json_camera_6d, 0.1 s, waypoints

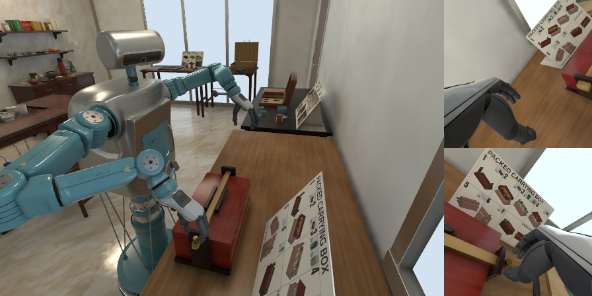R -75 229 613, 7 89 45, 84 19 -51, 31, tips 18 21 125, 21 67 125, 4 67 125. L 100 -106 1025, 2 88 47, -86 -22 46, 68, tips 15 -5 124, 21 -88 125, 4 -88 126. Base. Camera 664, -3 -88 -47
{"right": {"position": [-0.075, 0.229, 0.613], "rotation": [0.539, -0.416, 0.732, 0.839, 0.192, -0.509], "gripper": 0.031, "thumb": [0.018, 0.021, 0.125], "index": [0.021, 0.067, 0.125], "middle": [0.004, 0.067, 0.125]}, "left": {"position": [0.100, -0.106, 1.025], "rotation": [-0.509, 0.411, -0.756, -0.860, -0.220, 0.460], "gripper": 0.068, "thumb": [0.015, -0.005, 0.124], "index": [0.021, -0.088, 0.125], "middle": [0.004, -0.088, 0.126]}, "base": [0.000, 0.000, 0.000]}

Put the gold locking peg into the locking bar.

{"right": {"position": [-0.116, 0.195, 0.573], "rotation": [0.536, -0.415, 0.735, 0.841, 0.188, -0.507], "gripper": 0.025, "thumb": [0.016, 0.027, 0.125], "index": [0.021, 0.068, 0.125], "middle": [0.004, 0.067, 0.125]}, "left": {"position": [0.099, -0.106, 1.025], "rotation": [-0.509, 0.411, -0.756, -0.860, -0.220, 0.460], "gripper": 0.069, "thumb": [0.015, -0.005, 0.125], "index": [0.021, -0.088, 0.125], "middle": [0.004, -0.089, 0.126]}, "base": [0.000, 0.000, 0.000]}
